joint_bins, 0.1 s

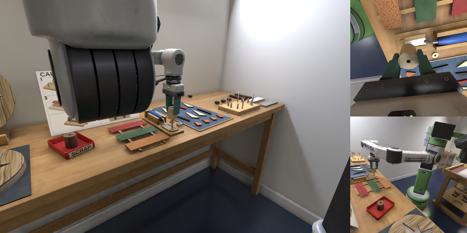R joints 41 91 91 82 -90 -89 4, 384 -533 109, 0 -1 -100, 80 -60 1, 43. Torso joints 393. Base. Camera 176 213 367, 24 -91 -35, -97 -26 2

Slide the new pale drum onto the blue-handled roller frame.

128 126 129 128 129 129 128 90 128 128 128 128
